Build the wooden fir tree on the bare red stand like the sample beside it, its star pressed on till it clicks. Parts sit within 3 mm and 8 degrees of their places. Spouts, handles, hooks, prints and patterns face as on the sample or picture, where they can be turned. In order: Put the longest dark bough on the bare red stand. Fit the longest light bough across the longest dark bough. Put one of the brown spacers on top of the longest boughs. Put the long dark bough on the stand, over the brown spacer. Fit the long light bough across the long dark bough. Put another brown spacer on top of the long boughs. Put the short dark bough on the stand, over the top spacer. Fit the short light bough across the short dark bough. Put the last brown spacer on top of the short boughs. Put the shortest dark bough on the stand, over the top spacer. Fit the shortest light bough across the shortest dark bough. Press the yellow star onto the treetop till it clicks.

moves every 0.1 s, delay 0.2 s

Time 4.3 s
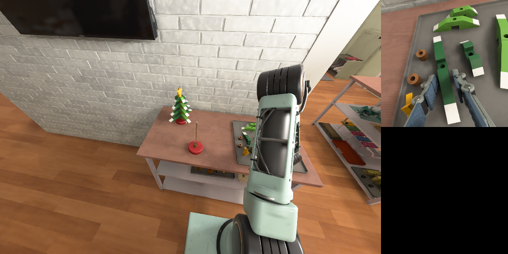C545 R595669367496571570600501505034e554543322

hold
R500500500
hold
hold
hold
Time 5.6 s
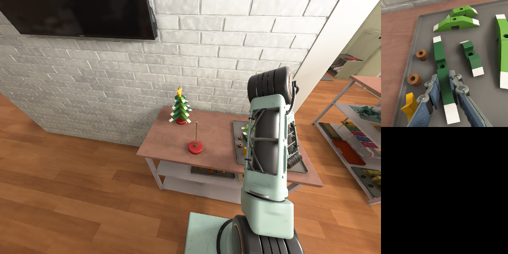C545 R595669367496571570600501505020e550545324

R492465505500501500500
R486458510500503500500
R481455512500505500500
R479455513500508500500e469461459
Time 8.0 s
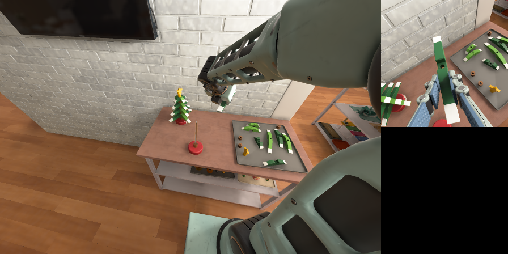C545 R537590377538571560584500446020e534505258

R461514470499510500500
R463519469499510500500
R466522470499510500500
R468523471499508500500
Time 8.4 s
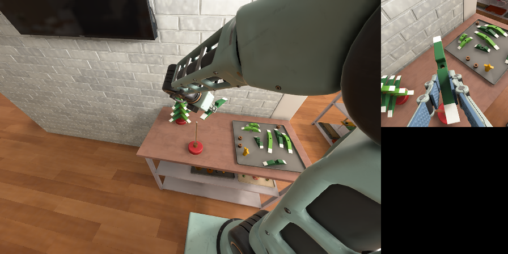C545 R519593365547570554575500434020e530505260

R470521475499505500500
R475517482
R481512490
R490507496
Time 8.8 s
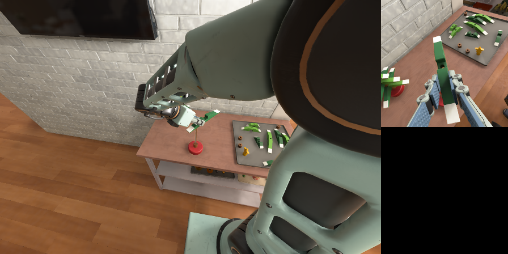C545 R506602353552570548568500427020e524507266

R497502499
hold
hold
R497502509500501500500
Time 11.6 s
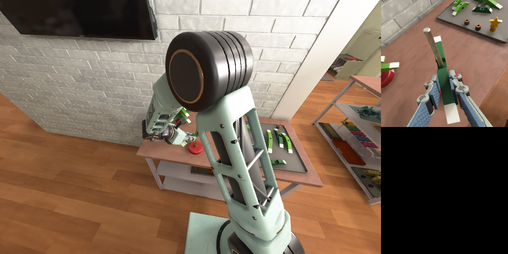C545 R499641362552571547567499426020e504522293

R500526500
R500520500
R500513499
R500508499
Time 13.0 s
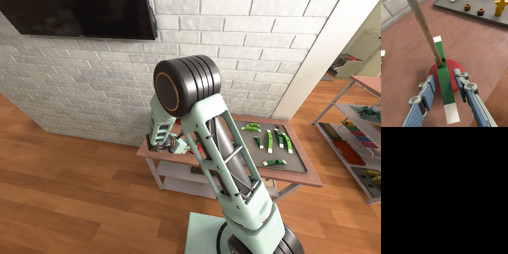C545 R499657362552571547568499426042e497531301

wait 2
R494493495
R489483489
R486472482
R489465478
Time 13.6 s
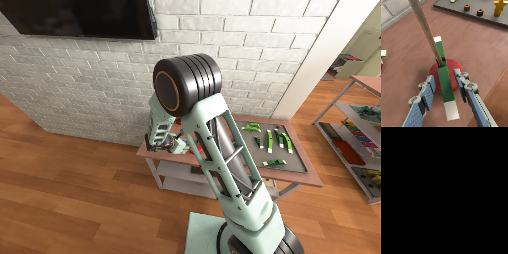C545 R497655361552571547568500426042e497531300

R506464479
R527469484499500501500
R544478492497498503500
R550487498494497505500
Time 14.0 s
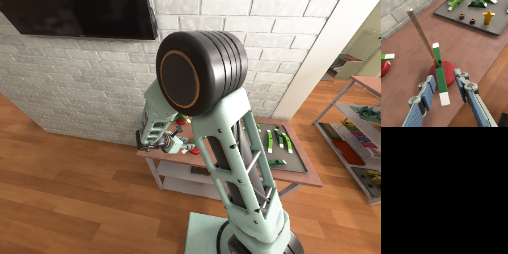C545 R497640352552571548568500427042e502521290

R552494502492496507500
R553497504492495508500
R552499505492495508500
R551500506492495507500
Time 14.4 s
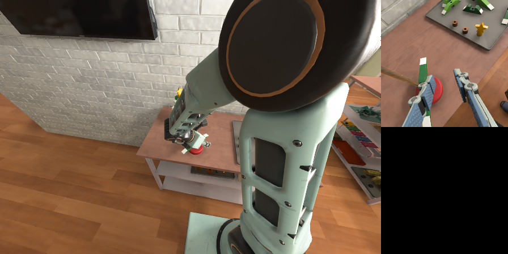C545 R518635352542580544572500431042e519511279

R552502508493494506500
R552504508494494505500
R550505508495494503500
R550505508496494502500
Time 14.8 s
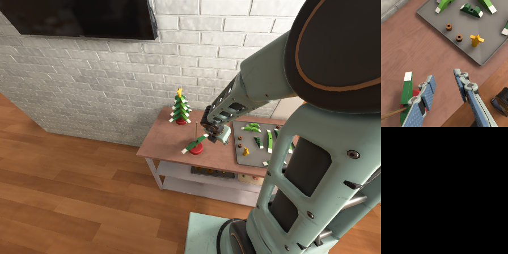C545 R541636355530588537578501437042e531508272

R551506509497494501500
R553507509499494500500
R552508509500493499500
R552508509502493499500
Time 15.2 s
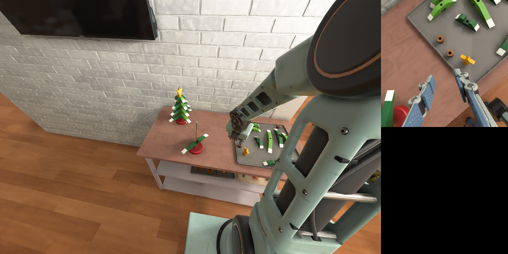C545 R563639359523591534583500444042e539508276

R553509509504494498500
R552510508505494497500
R552511509506494496500
R552512509508494495500
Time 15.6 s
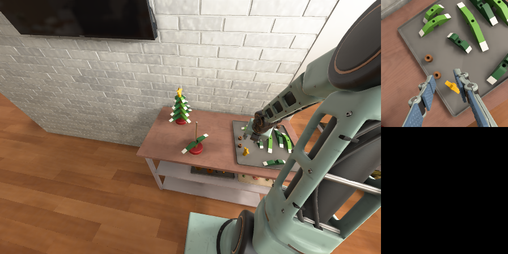C545 R585643363521589540588501452042e551511281

R552513510509494495500
R550514509509494496500
R550515509508495496500
R543514509506497497500
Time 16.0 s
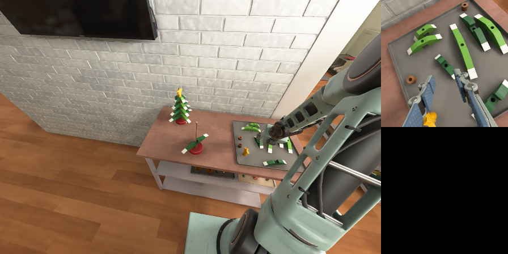C545 R607648367522583552592501460042e564517286

R533512508503498498500
R524510506
R512506503
R503502501
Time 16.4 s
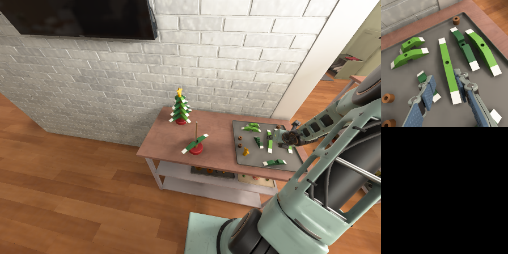C545 R624654371522578559594501465042e578526290

hold
hold
R502510504
R503521507
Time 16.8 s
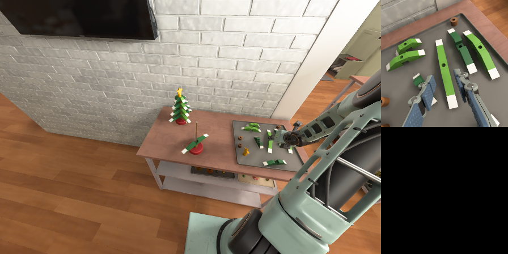C545 R626655371522578559594500465042e581528290

R503527509
R503524508
R503519506
R502514505
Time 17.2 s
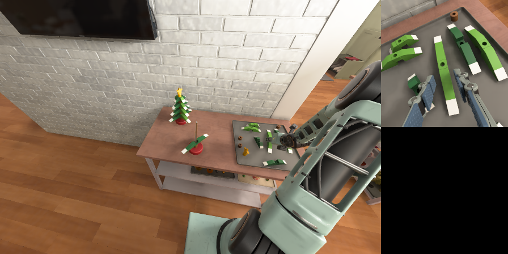C545 R627664374522578558594501465042e582533297

R501506502
R500502501
hold
R500500500500500500460
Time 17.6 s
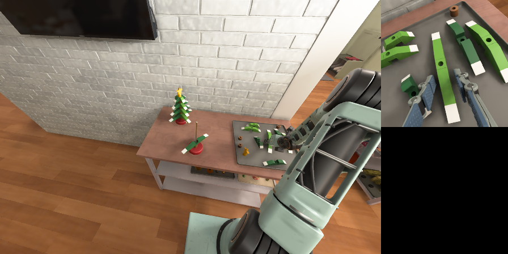C545 R628669376522578559593500465042e583538302

R500500500500500500460
R500500500501500500460
R500500500500500500465
hold
hold
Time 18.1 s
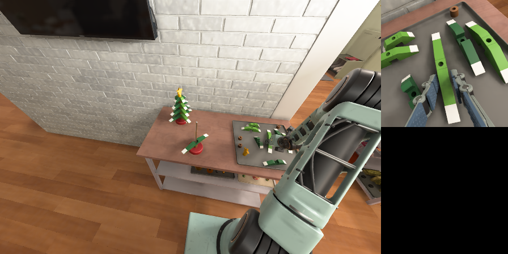C545 R628669376522578559593501465023e583538302

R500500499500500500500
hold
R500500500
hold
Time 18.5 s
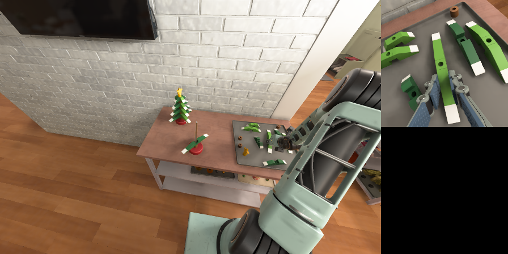C545 R628669376522578559594500465020e583538302

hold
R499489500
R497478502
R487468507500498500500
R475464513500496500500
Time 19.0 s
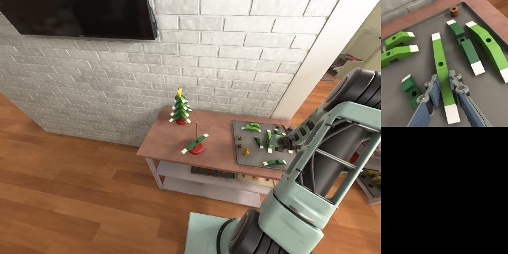C545 R627668376522578559593500464020e582537301

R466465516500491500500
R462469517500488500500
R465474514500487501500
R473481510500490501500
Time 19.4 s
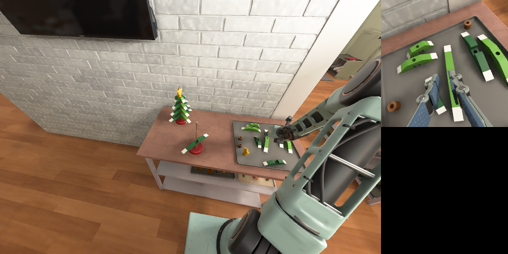C545 R618653380518578560596500471017e579528293

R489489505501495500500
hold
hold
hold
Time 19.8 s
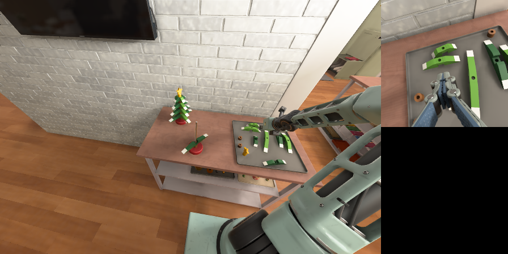C545 R607644385510578562599500484000e587527281

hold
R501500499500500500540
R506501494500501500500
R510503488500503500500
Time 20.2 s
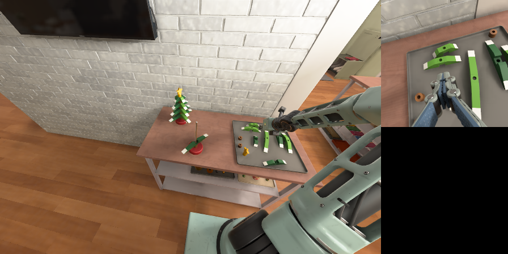C545 R607644385510578562599500485000e587527281

R513506483500506500500
R515507481500509500500
R520511479500512500500
R523517479500514500500
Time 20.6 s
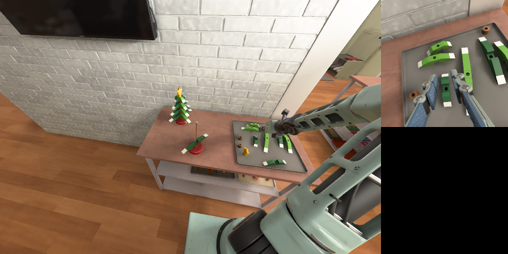C545 R610646380512578562598500480036e582525283

R518519487500511500500
R511518495499507499500
R506511498
hold
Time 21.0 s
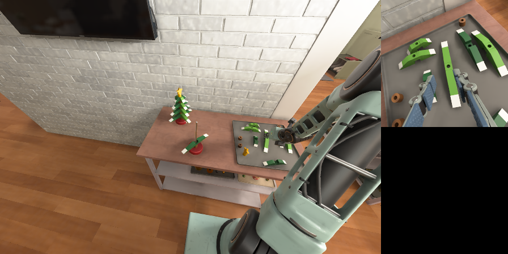C545 R619652373522578559593501464040e573525293

hold
hold
R501511504
R503522507
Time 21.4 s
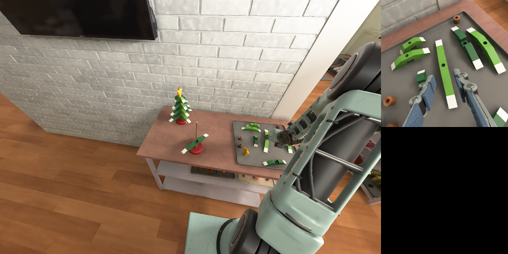C545 R620655372525578558592500461040e572526296

R503527509
R503524508
R503519506
R503513504
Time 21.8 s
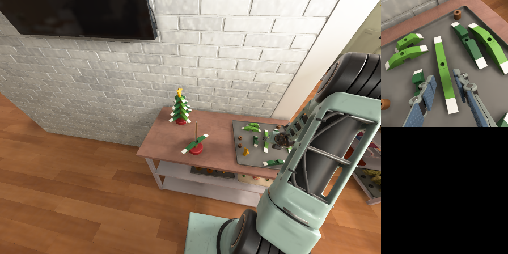C545 R621663375524578557592500461040e573532302

R501507502
hold
R500500500
R500499500500501500460
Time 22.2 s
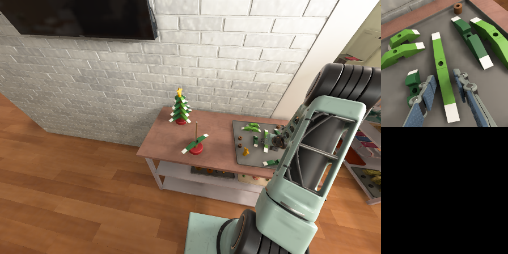C545 R622669377525578557592500461040e574537307

hold
hold
hold
hold
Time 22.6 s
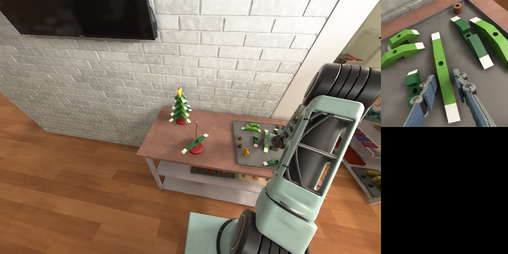C545 R622669377525578557592500460032e574537308

hold
hold
hold
R500491500
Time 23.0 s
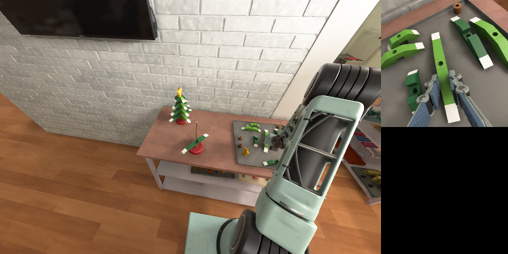C545 R622669377525578557592500460020e574537308

R498480499500499500500
R490469493500498500500
R481465486500496500500
R473464481501492500500
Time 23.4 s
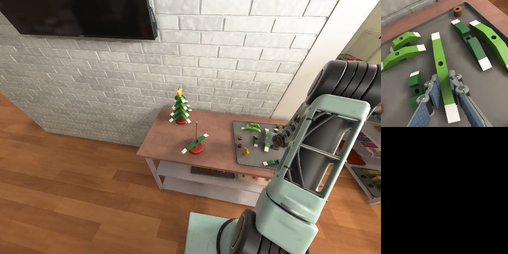C545 R622665377525578557592500461020e573534305

R469468478500488501500
R466470478500485501500
R464470478500484501500e496478453
R463471481500484501500
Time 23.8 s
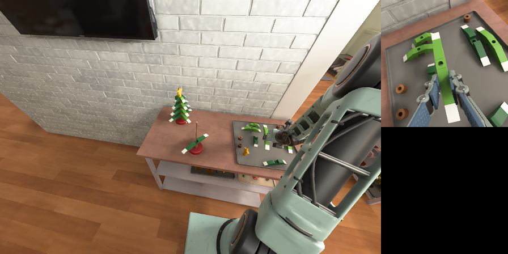C545 R611650369519578560596500471020e569521290

R462472484500484501500
R459473486500483500500
R457473488500483500500
R456473491499483501500
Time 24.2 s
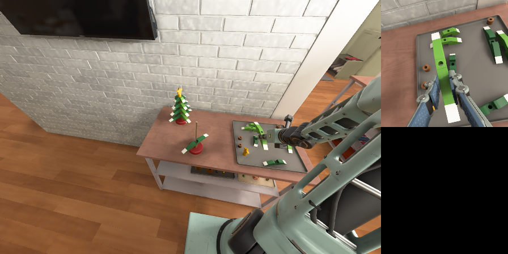C545 R596637361504578563600500494020e563512273

R455473494499483501500
R455474497500484501500
R454474501500484501500
R454475504500483501500
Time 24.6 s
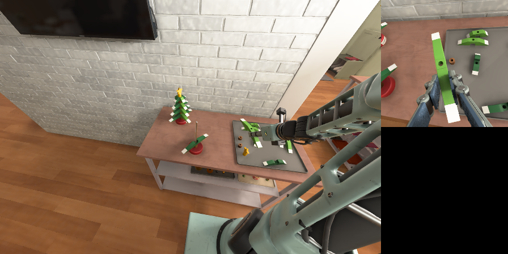C545 R577625356489578561598499518020e550507263

R453476507500483501500
R453478509500483501500
R453479511500484500500
R454481513501484500500
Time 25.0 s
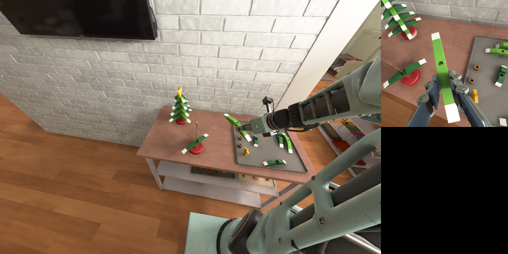C545 R558614357474578557591500541020e541505258

R453483513501485501500
R457488512500488501500
R461492510500492501500
R468496506
